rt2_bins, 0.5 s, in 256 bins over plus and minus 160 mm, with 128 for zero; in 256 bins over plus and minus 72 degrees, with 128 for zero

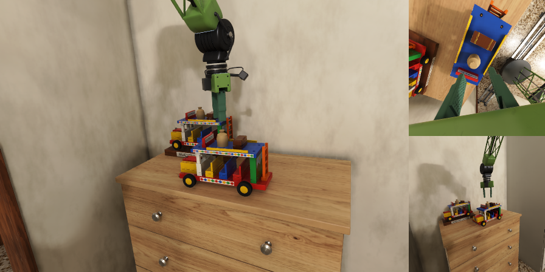R 839 -130 229, 0 0 -100, -74 -67 0, 47. Base. Camera 145 -472 391, 83 48 -27, 48 -87 -8

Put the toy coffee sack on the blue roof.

0 73 130 156 128 128 184 53 128 128 128
